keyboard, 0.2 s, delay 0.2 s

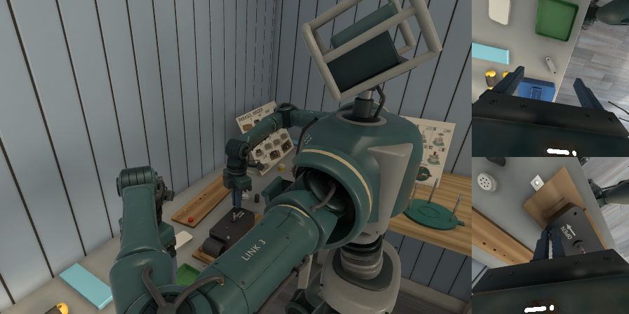R 8 559 798, 1 100 -1, 55 -1 -84, 8. L -173 466 426, 1 100 0, 85 0 -53, 99. Base. Camera 1494, 0 43 90, 100 -1 0

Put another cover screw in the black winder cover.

R> d1 s1 x8
